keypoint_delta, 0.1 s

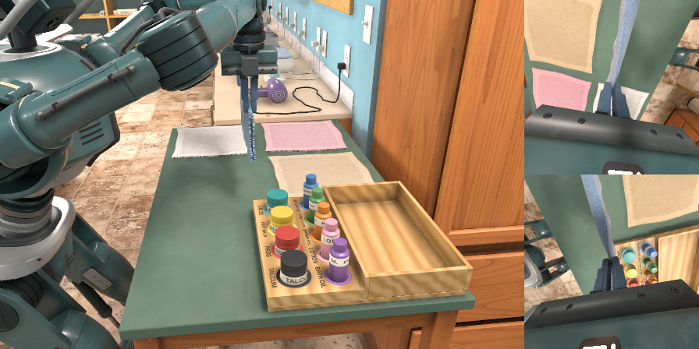R -32 273 865, -1 100 5, 100 1 10, 5. L -55 272 1073, 0 100 -6, -99 0 -10, 5. Base. Camera 522, -1 45 89, 100 2 0

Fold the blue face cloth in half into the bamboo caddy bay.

R500500499496500500505500501 L500500499496500501505500502 B508496500
